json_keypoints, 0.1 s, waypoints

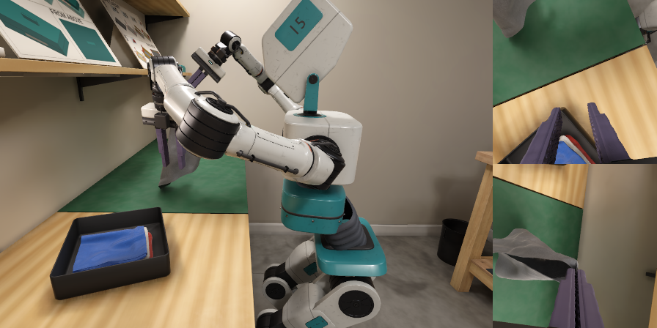R 531 -114 378, 64 26 -72, 72 12 68, 2. L 448 172 202, 4 -20 -98, -100 4 -5, 38. Base. Camera 119 871 443, 16 -94 -31, -98 -17 2
{"right": {"points": [453.8, -144.9, 464.3, 523.0, -115.4, 370.1, 538.9, -112.8, 385.3]}, "left": {"points": [443.1, 195.5, 319.8, 419.5, 173.2, 200.7, 477.4, 170.9, 203.8]}, "base": [0.0, 0.0, 0.000]}

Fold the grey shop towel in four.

{"right": {"points": [459.0, -113.1, 463.9, 529.7, -84.1, 370.8, 544.1, -82.0, 384.6]}, "left": {"points": [442.6, 197.0, 319.7, 419.0, 174.5, 200.6, 476.9, 172.2, 203.7]}, "base": [0.0, 0.0, -0.050]}
